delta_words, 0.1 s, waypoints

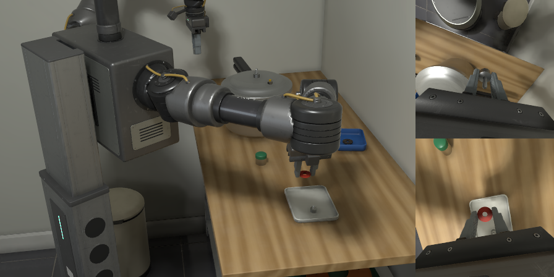R 235 797 1315, -3 94 34, 99 0 10, 32. L -64 618 1874, 0 100 0, -23 0 97, 25. Base. Camera 1702, -2 46 89, 100 4 0

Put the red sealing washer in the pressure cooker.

R left 19 up 42 away 93 tipaway 0 close 4 L right 0 close 25 B501500500
